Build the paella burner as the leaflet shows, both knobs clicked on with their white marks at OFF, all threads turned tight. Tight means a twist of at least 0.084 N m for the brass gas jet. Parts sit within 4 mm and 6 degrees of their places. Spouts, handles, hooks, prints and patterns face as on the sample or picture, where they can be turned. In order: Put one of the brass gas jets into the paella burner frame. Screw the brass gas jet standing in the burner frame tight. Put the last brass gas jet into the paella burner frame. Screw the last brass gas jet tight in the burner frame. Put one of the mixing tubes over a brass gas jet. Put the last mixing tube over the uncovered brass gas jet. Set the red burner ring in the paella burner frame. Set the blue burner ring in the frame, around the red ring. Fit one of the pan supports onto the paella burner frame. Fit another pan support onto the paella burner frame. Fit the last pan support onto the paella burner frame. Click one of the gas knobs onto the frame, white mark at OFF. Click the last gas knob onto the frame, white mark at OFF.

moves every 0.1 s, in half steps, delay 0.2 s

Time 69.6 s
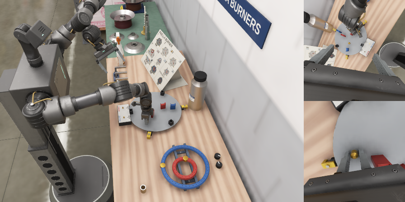C545 R490800498500600500515500599026e462692456 L448702520548587485417540462110e420635589

hold
hold
R500500500500508500500
R500500500500546500500
R500500500500586500500
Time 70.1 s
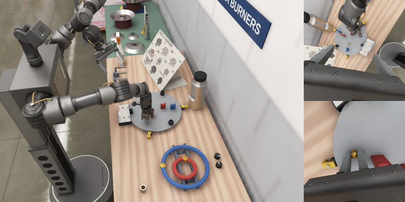C545 R490800498500600500515500599018e462692456 L448702520548587485417540462110e420635589

R500500500500612500500
R500500500500618500500
R500500500500618500500
R500500500500618500500
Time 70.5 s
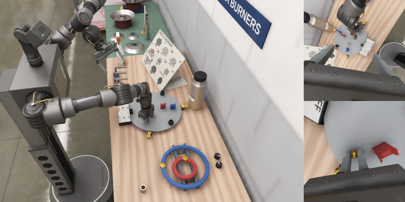C545 R490800498500600500567500574018e462695454 L448702520548587485417540462110e420635589

R500500500500618500500
R500500500500618500500
R500500500500618500500
R500500500500618500500
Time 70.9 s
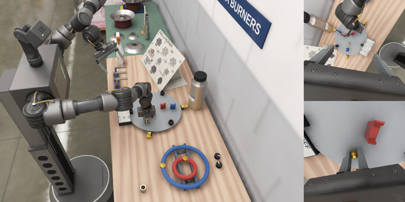C545 R490800498500600500600500504018e463701452 L448702520548587485417540462110e420635589

R500500500500618500500
R500500500500618500500
R500500500500618500500e500514500
R500500500500618500500e501502501
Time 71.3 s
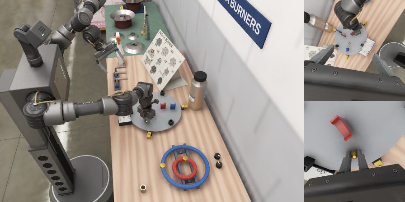C545 R490800498500600500573500431018e463706450 L448702520548587485417540462110e420635589

R500502500500618500500e501496501
R500502500500616500500
R500502500500616500500e500504500
R500502500500618500500e502498504
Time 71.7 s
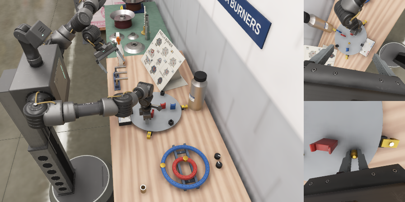C545 R490800498500600500501500400018e463708449 L448702520548586485417540462110e420635589

R500502500500618500500e502496504
R500502500500618500500e502500504
R500502500500620500500e500502500
R500502500500618500500
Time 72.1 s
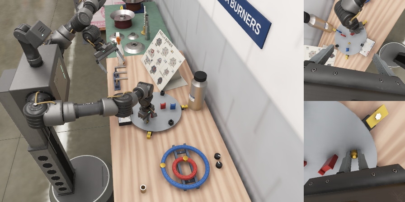C545 R490800498500600500429500429018e463708449 L448702520548586485417540462110e420635589

R500502500500618500500
R500502500500618500500
R500502500500618500500e497510500
R500502500500618500500e499500501
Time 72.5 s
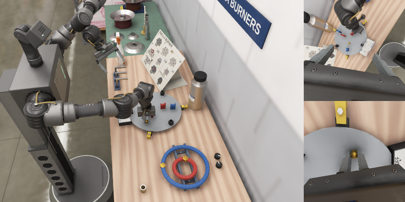C545 R490801498500600500400500502018e462710449 L448702520548587485417540462110e420635589

R500502500500616500500e500498503
R500502500500618500500e500500500
R500502500500620500500
R500502500500620500500
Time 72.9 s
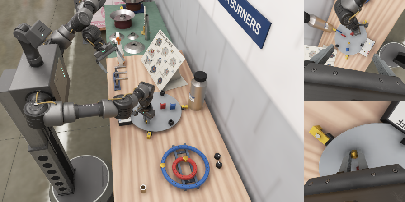C545 R490801498500600500431500572018e462711449 L448702520548587485417540462110e420635589

R500502500500618500500
R500502500500610500500
R500502500500574500500
R500502500500532500500
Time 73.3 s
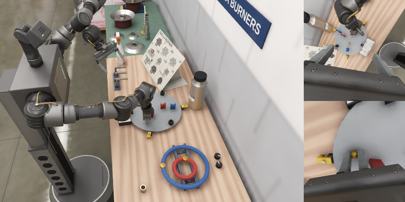C545 R490801498500600500504500600018e461714449 L448702519548587485417540462110e420635589

hold
hold
R500502500500500500510
R500502500500500500508
hold
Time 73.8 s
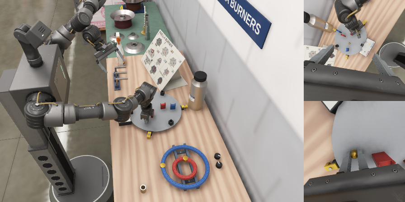C545 R490801498500600500527500596018e461716449 L448702520548586485417540462110e420635589

hold
R500498500500492500500
R499498501500454500500
R499498501500414500500e504480501
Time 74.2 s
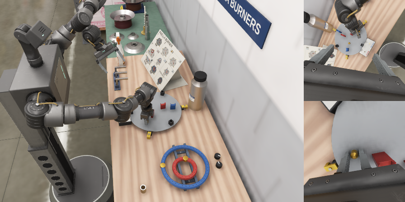C545 R490801498500600500528500596026e461716449 L448702520548587485417540462110e420635589

R500500500500388500500
R501500499500384500500
R499500499500382500500
R500498500500380500500
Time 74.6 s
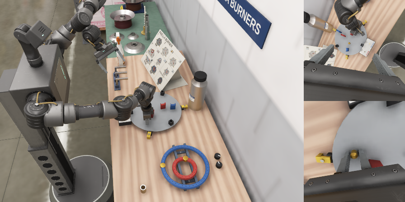C545 R490801498500600500480500598026e461713449 L448702520548587485417540462110e420635589

R500500500500382500500e504470504
R500500500500382500500
R499500499500382500500
R500498500500382500500
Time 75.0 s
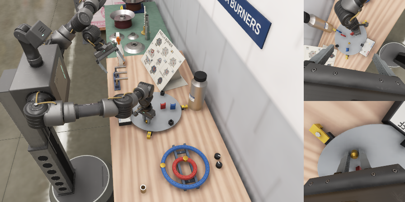C545 R490801498500600500416500554026e462709449 L448702519548587485417540462110e420635589

R500498500500384500500
R500500500500384500500
R500500500500382500500e500470514
R500500500500382500500
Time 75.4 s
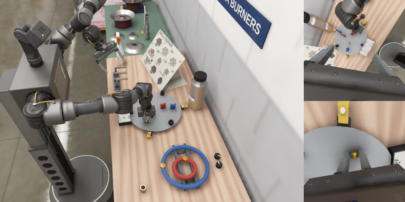C545 R490801498500600500403500478026e463703450 L448702520548587485417540462110e420635589

R500498500500382500500e499482507
R497500500500382500500e500494503
R500500500500382500500e499502499
R501500499500382500500e499500499
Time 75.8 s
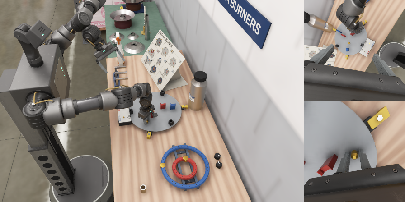C545 R490801498500600500448500415026e463698453 L448702520548587485417540462110e420635589

R501500499500382500500e500502500
R500498500500382500500e500502500
R499498501500382500500e499500499
R499500501500382500500e499498501
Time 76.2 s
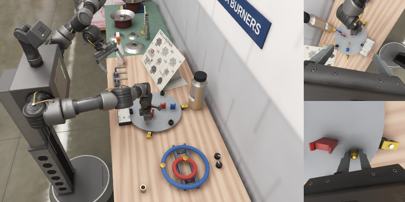C545 R490801498500600500525500403026e463699453 L448702519548587485417540462110e420635589

R500500500500382500500e499498499
R500500500500382500500e500500500
R501500499500382500500e501500501
R500500500500382500500e500500500
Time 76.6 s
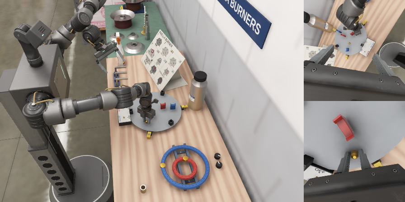C545 R490801498500600500587500451026e463698453 L448702520548587485417540462110e420635589

R500500500500382500500e500500500
R500500500500382500500e500498500
R500500500500382500500
R500498500500382500500
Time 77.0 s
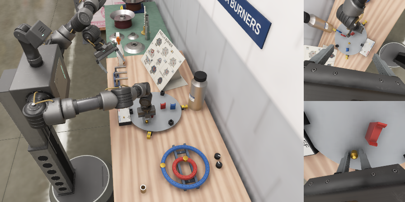C545 R490801498500600500596500529026e463698453 L448702520548587485417540462110e420635589

R500498500500382500500
R499500499499388501500
R497500500499426501500
hold
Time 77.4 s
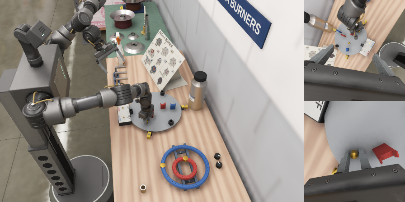C545 R490801498501600500546500589026e462694455 L448702520548587485417540462110e420635589

hold
hold
R501500499500500500474
hold
R500500500
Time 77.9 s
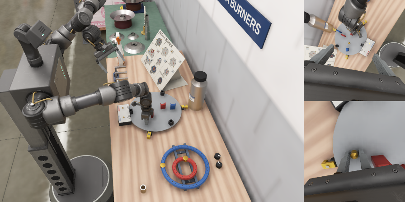C545 R490801498500600499516501599026e462692457 L448702520548587485417540462110e420635589

hold
R499500501501508501500
R499500501501544501500
R499500501500586500500
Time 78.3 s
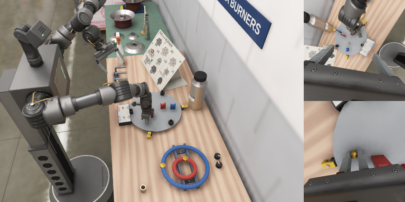C545 R490801498500600499515501599019e462692457 L448702520548587485417540462110e420635589

R499500501501612499500
R499500501501620499500
R499500501501620499500
R499500501501620499500
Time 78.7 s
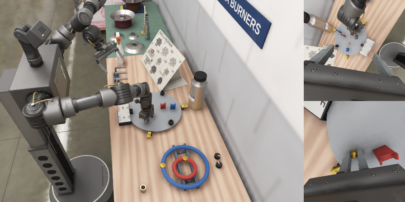C545 R490801498500600499558500581019e462695455 L448702519548587485417540462110e420635589

R499500501501620499500
R499500501501620499500
R500500503501618499500
R501500501500620500500
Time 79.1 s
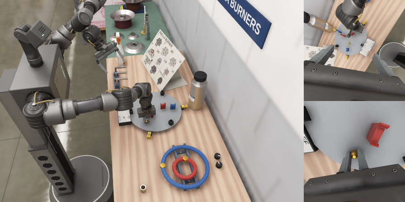C545 R490801498500600500599501514019e463701452 L448702519548587485417540462110e420635589

R501500501500618500500
R501500501499618499500
R501500501499620499500e497508497
R501500501499620499500
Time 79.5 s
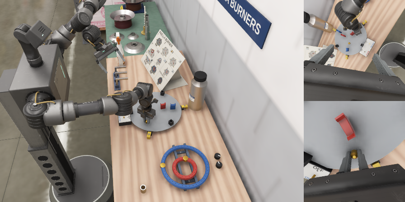C545 R490801498499600500579501439019e462707450 L448702519548587485417540462110e420635589

R501500501499620499500e499498501
R501500501499620499500e499498501
R503500500499618499500e500496503
R503500500499618499500e499498501
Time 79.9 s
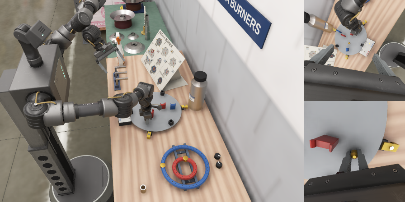C545 R490801498500600500511500401019e462709449 L448702519548587485417540462110e420635589

R501500499499618499500e500498503
R501500499500616500500
R501500499500616500500
R501500499500618500500
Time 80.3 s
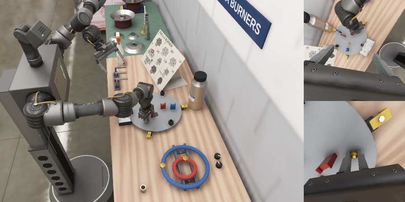C545 R490801498500600500436500423019e462708449 L448701520548586485417540462110e420635589

R501500499500618500500e499508501
R501500499500618500500
R501500499500618500500e500500503
R500500500500618500500e500498503
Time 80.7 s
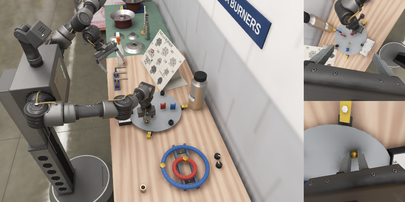C545 R490801498500600500400500491019e462712449 L448702520548587485417540462110e420635589

R500500500500620500500e500496503
R499500499500620500500e502498504
R499500499500618500500
R499500499500618500500
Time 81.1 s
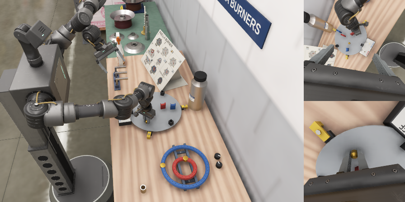C545 R490801498500600500425500566019e462712449 L448702520548587485417540462110e420635589

R499500499500618500500
R499500499500610500500
R500500500500574500500
R499500501500534500500
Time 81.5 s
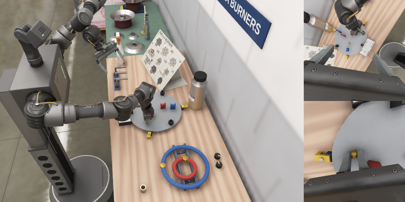C545 R490801498500600500494500600019e461714449 L448702520548587485417540462110e420635589

hold
hold
hold
R499500501500498500510
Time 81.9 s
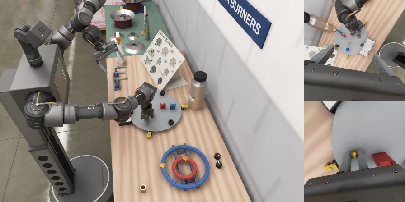C545 R490801498500600499528500596019e461716449 L448702519548587485417540462110e420635589

R499500501500498500508
hold
hold
R500500497500478500500
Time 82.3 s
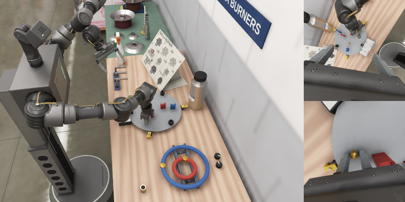C545 R490801498500600499527500596029e460716449 L448702520548587485417540462110e420635589

R500500497500438500500
R501500499500404500500e506478497
R500500500500388500500
R500498500500386500500
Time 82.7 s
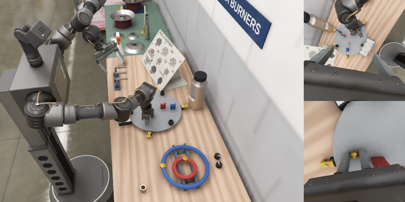C545 R490801498500600500502500600027e461715449 L448702520548587485417540462110e420635589

R499500501501386501500
R500500500500388500500
R500500500500388500500
R500498500500386500500e504470507
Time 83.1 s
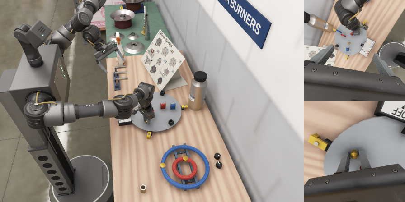C545 R490801498500600500432500573027e462711449 L448702520548587485417540462110e420635589

R500498500500388500500
R499498499500388500500
R500500500500388500500
R500500500500386500500
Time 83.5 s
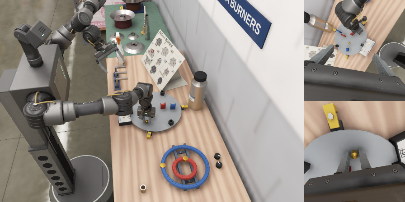C545 R490801498500600500400500505027e463706450 L448702520548587485417540462110e420635589

R500500500500386500500e500470514
R500498500500386500500
R500500500500386500500e499482510
R499500499500388500500e500494503
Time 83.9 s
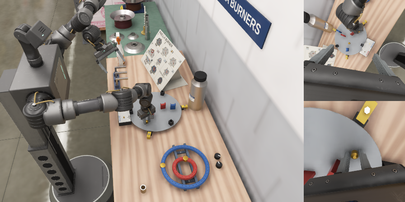C545 R490801498500600500425500434027e463701452 L448702519548587485417540462110e420635589

R500500500500388500500e499504499
R500500500500388500500
R500500500500386500500e499498501
R500498500500386500500e500500500
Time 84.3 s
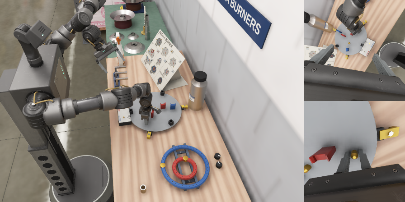C545 R490801498500600500491500400027e463699453 L448702520548587485417540462110e420635589

R500498500500388500500e500502497
R500500500500388500500e498502496
R500500500500388500500e499500499
R499500499500410500500e501502499
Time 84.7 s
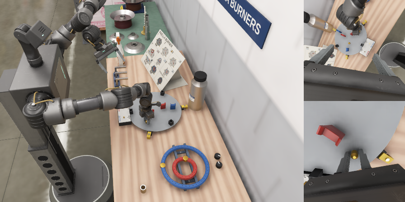C545 R490801498500600499563500422027e462699453 L448702520548587485417540462110e420635589

R500500500500450500500
hold
hold
hold
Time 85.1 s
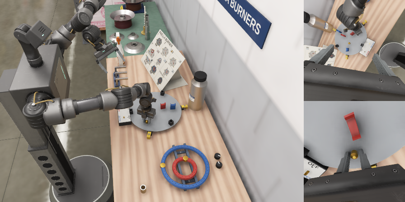C545 R490801498500600499593500462027e463699453 L448702520548587485417540462110e420635589

R500498500500502500474
hold
hold
hold
R500500500
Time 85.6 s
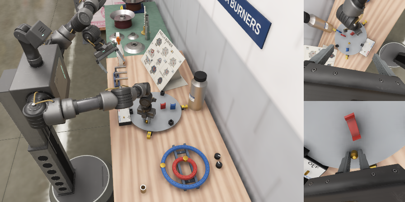C545 R490801498500600499592500462019e462699453 L448702520548587485417540462110e420635589

hold
R500500500500506500500
R500500500500542500500
R500500500500582500500
R500500500501606499500
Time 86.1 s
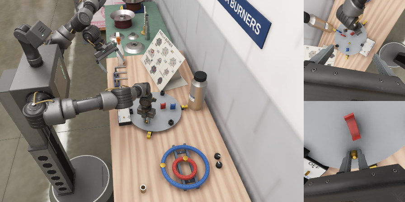C545 R490801498500600499591500458018e462699453 L448702520548587485417540462110e420635589

R500500500501612499500
R500500500500612500500
R500500500500620500500
R500502500500620500500
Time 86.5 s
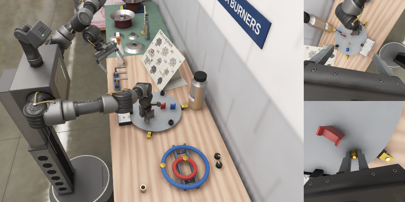C545 R490801498500600500545500411019e463704451 L448702520548587485417540462110e420635589

R500502500500618500500e497516494
R497502500500618500500
R499502501500618500500
R499502501500622500500
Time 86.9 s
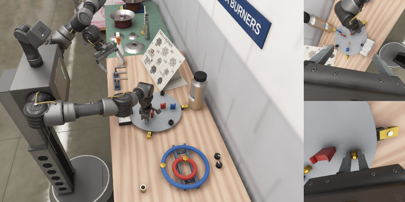C545 R490801498500600500471500404019e462708450 L448702519548587485417540462110e420635589

R500502500500620500500e497512497
R500502500500618500500
R500502500500620500500e499500501
R500502500500622500500
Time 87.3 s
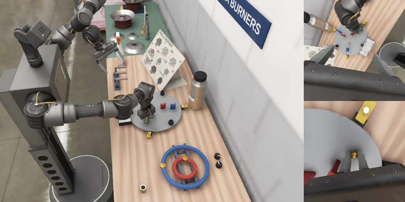C545 R490801498500600500413500451019e462712449 L448702520548587485417540462110e420635589

R501502499500620500500e500500500
R500502500500620500500e500500500
R500502500500618500500e500498500
R500502500500620500500e499502501
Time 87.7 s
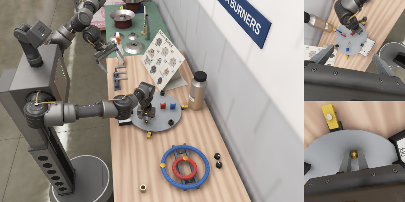C545 R490801498500600500403500526019e462712449 L448702520548587485417540462110e420635589

R500502500500620500500e499502501
R500502500500620500500
R500502500500620500500e496512496
R500502500500620500500
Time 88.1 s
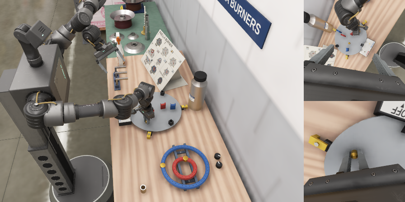C545 R490801498500600500448500585019e462712449 L448702520548587485417540462110e420635589

R500502500500612500500
R500502500500576500500
hold
hold
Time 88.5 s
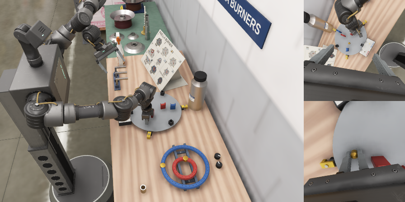C545 R490801498500600500519500598019e461714449 L448702520548587485417540462110e420635589

hold
R500502500500506500510
R500502500500506500508
hold
hold
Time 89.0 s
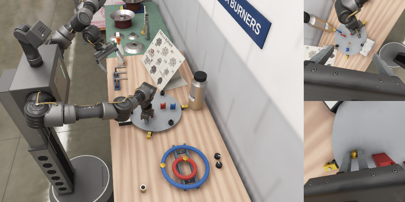C545 R490801498500600500525500597018e461715449 L448702520548587485417540462110e420635589

R499500501500496500500
R499500501500456500500
R499500501500414500500
R500498500500388500500
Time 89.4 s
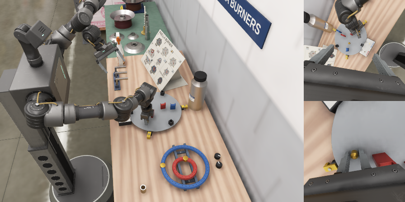C545 R490802498500600500524500597026e461715449 L448702520548587485417540462110e420635589

R500498500500384500500e506474500
R500500500500382500500
R500500500500382500500
R499500499500380500500
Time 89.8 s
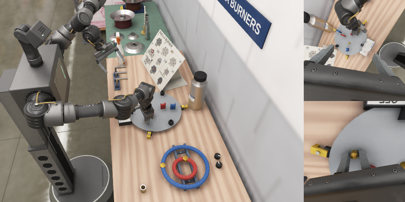C545 R490801498500600500453500588026e462712449 L448702520548587485417540462110e420635589

R499498499500380500500e506470506
R500498500500382500500
R500498500500382500500
R500500500500382500500
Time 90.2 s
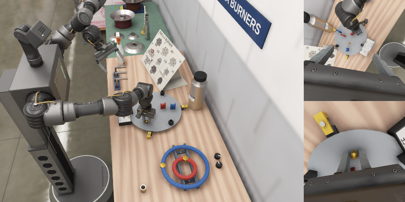C545 R490801498500600500404500527026e462707450 L448702520548587485417540462110e420635589

R500500500500382500500
R500498500500382500500
R499498499500382500500
R500498500500384500500e500488506
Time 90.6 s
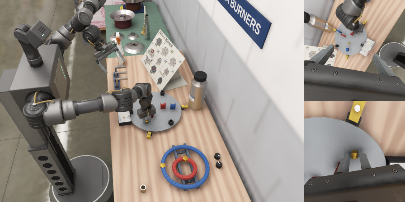C545 R490801498500600500413500450026e463702452 L448702520548587485417540462110e420635589

R500500500500384500500e500498503
R500500500500382500500e500500500
R500500500500382500500e499498499
R500500500500382500500e499498499
